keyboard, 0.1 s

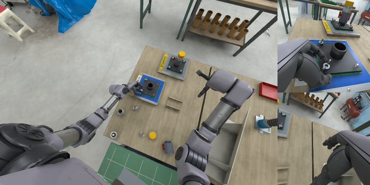R 367 607 251, -4 99 -13, 80 11 59, 96, tips 15 -12 123, 26 105 124, 5 106 125, -16 106 122, -40 102 103. L 16 876 358, 65 72 -23, -27 -7 -96, 18, tips 15 -24 124, 23 -70 126, 5 -44 74, -11 -40 66, -27 -37 59. Base. Camera 924, 0 93 36, 100 0 0

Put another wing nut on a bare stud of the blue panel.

L> a3 r14 w1
